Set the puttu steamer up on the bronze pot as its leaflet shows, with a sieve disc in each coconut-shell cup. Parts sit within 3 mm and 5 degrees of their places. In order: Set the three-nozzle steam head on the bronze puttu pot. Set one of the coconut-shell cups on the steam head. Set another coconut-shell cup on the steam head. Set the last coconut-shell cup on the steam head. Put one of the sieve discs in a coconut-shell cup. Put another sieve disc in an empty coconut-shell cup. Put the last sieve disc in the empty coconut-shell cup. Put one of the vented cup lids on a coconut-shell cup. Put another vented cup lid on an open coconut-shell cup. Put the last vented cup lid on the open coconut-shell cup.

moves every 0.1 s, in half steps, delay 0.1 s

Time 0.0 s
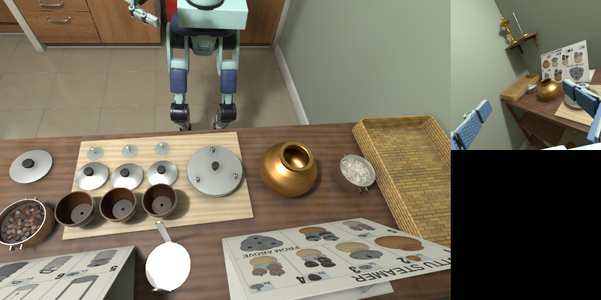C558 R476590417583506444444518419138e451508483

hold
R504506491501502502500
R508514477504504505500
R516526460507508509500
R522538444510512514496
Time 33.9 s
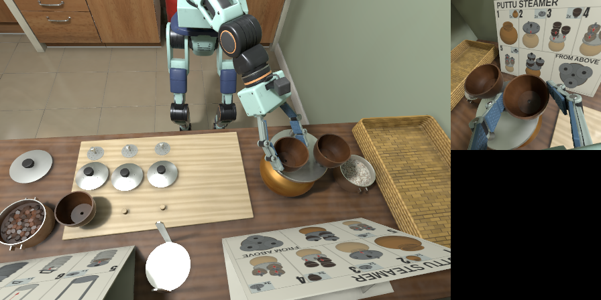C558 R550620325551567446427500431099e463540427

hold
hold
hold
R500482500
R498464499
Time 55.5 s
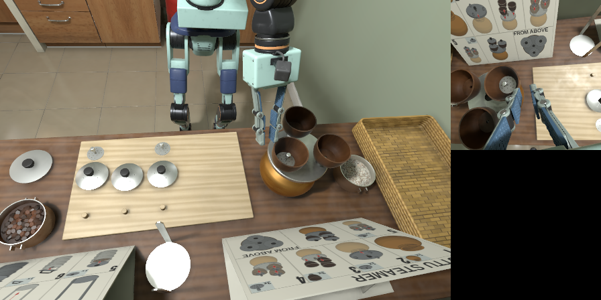C558 R529611333513590459405500470021e477524436

R408536534500514500503
R410542533501512502500
R408546534502510501504
R409548531502512499500
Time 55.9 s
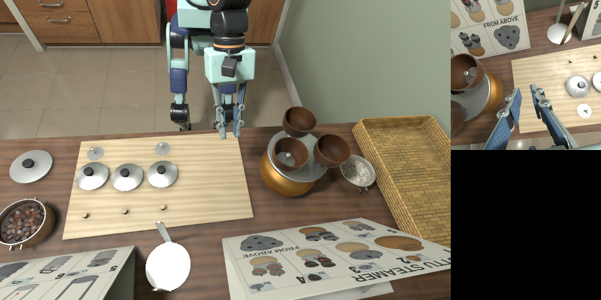C558 R509620340509590458402500479025e469520443

R409548531500512500500
R412548533500512500500
R410548533502514501500
R412548533502514501503
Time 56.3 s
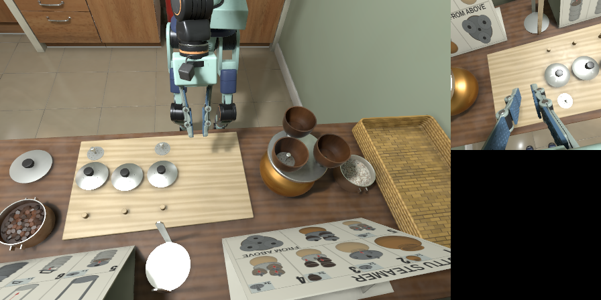C558 R489630347505591458401500488025e463519447

R412548533500512500500
R421544530500510500500
R430538526500510500500
R449528518501508502500
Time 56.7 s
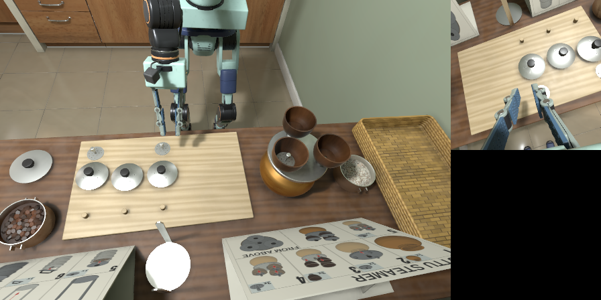C558 R471640354502591458400500497028e457520450

R468518513501506502500
R485508506500502500503
hold
hold
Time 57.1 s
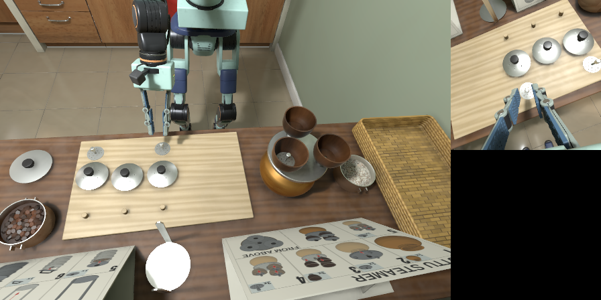C558 R465644356500591458400500500031e456521450

hold
hold
hold
R500518494
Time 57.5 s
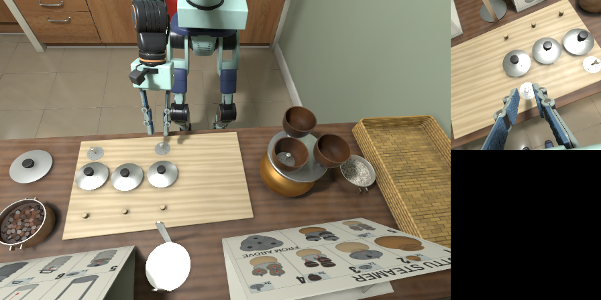C558 R465643356500591458400500500031e456521450

R501538489501502502500
R503550487
R503550489e516522462
R500544492e514520467
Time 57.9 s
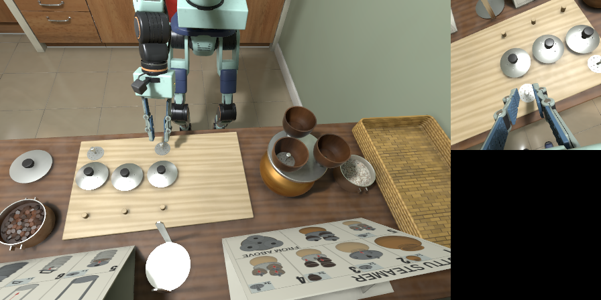C558 R465652354499591458400500501031e458525442

R500534494e512516476
R501518498e507510488
R500504500500500500500e503502497
Re502498499
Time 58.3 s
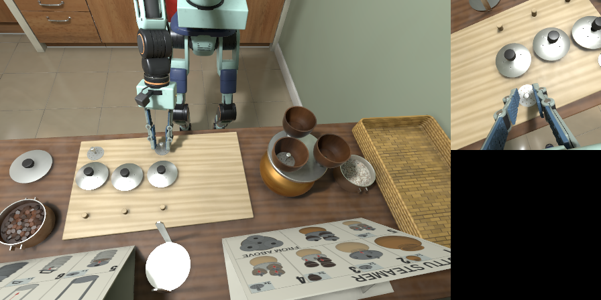C558 R465658353499591458400500501031e460528439

R500500500500500500469
hold
hold
hold
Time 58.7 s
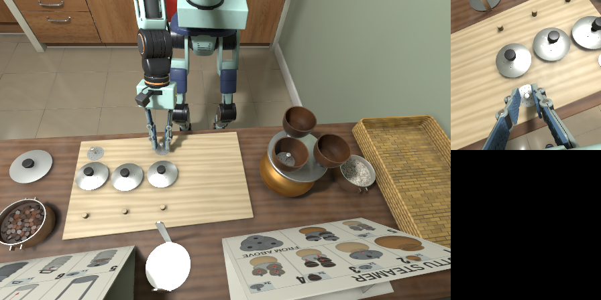C558 R465658353499591458400500501015e460527439

hold
hold
hold
hold
R500482500
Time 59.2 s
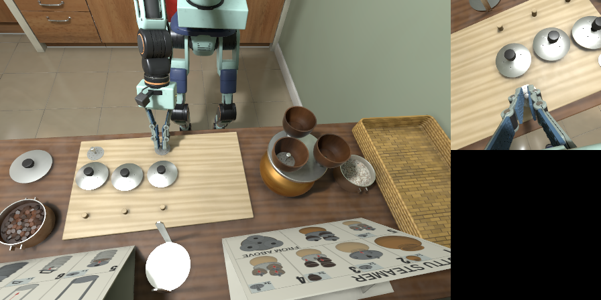C558 R465658353499591458400500501011e460527439

R502462499
R514442498500498500500
R529436494500496500500
R554434487500492500500
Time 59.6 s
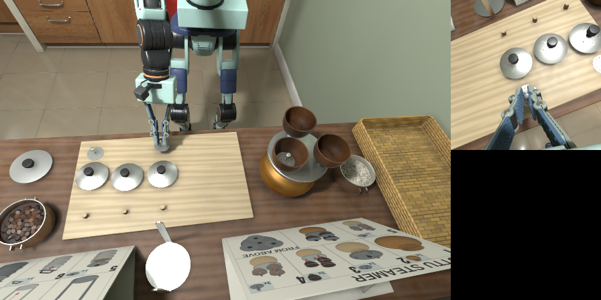C558 R467648353499591458400499500011e459523445

R576438483502488499500
R586442480502486499500
R585442478499484498500
R586440480499484498500
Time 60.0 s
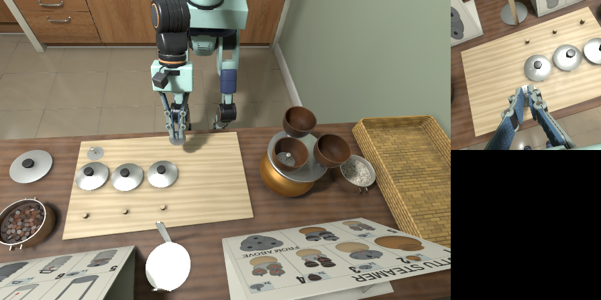C558 R484635349503591459400499491011e463520447

R584440481500486500500
R586442482500486500500
R586444482499486498500
R586442480499486498500e531498491
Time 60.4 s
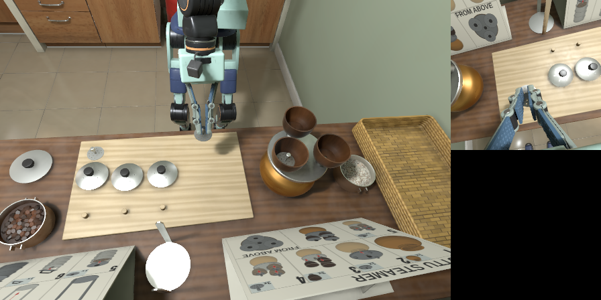C558 R502622345508591459402500480011e467518446

R586442480500486500500e534500487
R590446481500486500500
R592452479498486501500
R595462478498486499500
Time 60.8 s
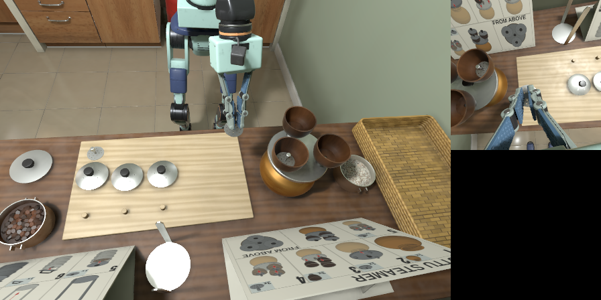C558 R522610341512591461405500470011e475520441

R598472479499486498500
R600482478500484500500
R603490476498484501500
R603496475498486499500
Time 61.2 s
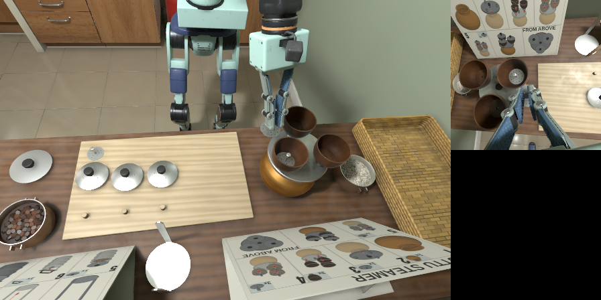C558 R543604336517591462409500459011e485526433

R602500478499488498500
R592500479499488498500
R578500482498488499500
R557500488498492499500
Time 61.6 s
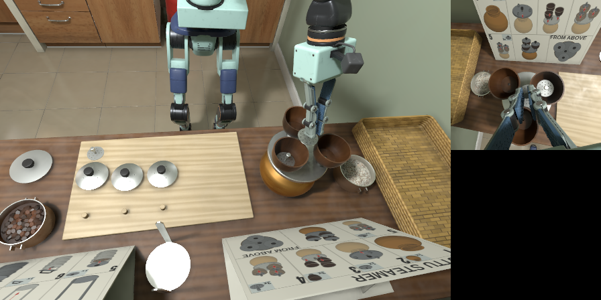C558 R564604331521591464413500450011e497535425

R537500492498496501500
R517498495
hold
hold
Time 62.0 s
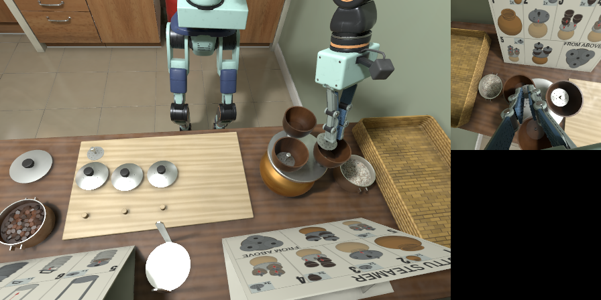C558 R571604330521591464415499448011e501538424

hold
R512514499
R522526496500498500500
R530536496
